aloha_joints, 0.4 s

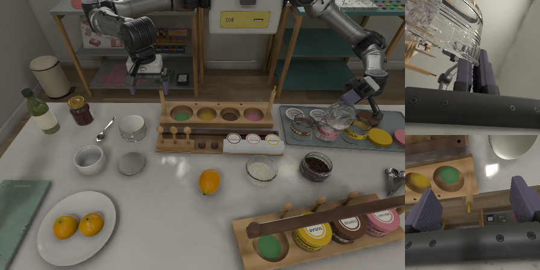R joints 87 59 -79 102 90 -99 43, 518 -344 194, 0 0 -100, 0 -100 0, 94. L joints 21 59 -27 107 141 -25 34, 542 279 163, 60 -80 2, 29 24 93, 6. Torso joints 382. Base. Camera 1134 -168 646, -68 -1 -74, -1 100 -1
[0.366, 1.030, -0.468, 1.868, 2.467, -0.440, 0.593, 0.07, 1.517, 1.027, -1.378, 1.773, 1.572, -1.720, 0.744, 1.00, 0.382, 0.000, 0.000, 0.000]

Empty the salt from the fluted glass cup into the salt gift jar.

[0.366, 1.029, -0.467, 1.868, 2.467, -0.440, 0.592, 0.00, 1.517, 1.026, -1.378, 1.773, 1.572, -1.720, 0.744, 1.00, 0.382, 0.000, 0.000, 0.000]
